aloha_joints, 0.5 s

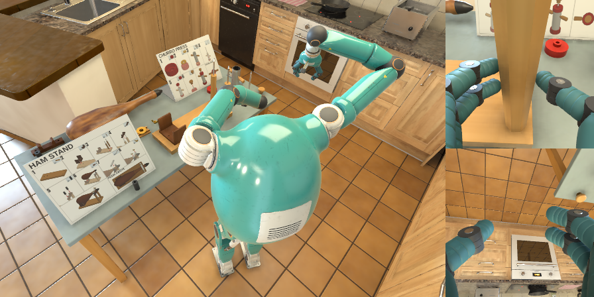R joints 111 97 -67 129 -79 106 -168, 354 -342 1178, 30 -28 -91, 72 70 2, 52, tips 0 -35 145, 12 34 146, -12 34 146. L joints 107 -11 -123 47 -120 83 35, 603 -62 925, 81 47 -35, 49 -87 -2, 34, tips 0 24 145, 12 -26 147, -12 -26 146. Torso joints 482. Base. Camera -493 333 1788, 63 -22 -75, -28 -96 5
[1.864, -0.198, -2.149, 0.825, -2.088, 1.447, 0.608, 0.27, 0.000, 0.024, 0.145, 0.012, -0.026, 0.147, -0.012, -0.026, 0.146, 1.941, 1.684, -1.170, 2.252, -1.379, 1.843, -2.934, 0.41, 0.000, -0.035, 0.145, 0.012, 0.034, 0.146, -0.012, 0.034, 0.146, 0.482, 0.000, 0.000, 0.000]

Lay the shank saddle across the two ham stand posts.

[1.864, -0.198, -2.150, 0.824, -2.088, 1.448, 0.608, 0.41, 0.000, 0.035, 0.145, 0.012, -0.034, 0.147, -0.012, -0.034, 0.146, 1.942, 1.684, -1.169, 2.253, -1.378, 1.843, -2.933, 0.41, 0.000, -0.035, 0.145, 0.012, 0.034, 0.146, -0.012, 0.034, 0.146, 0.482, 0.000, 0.000, 0.000]
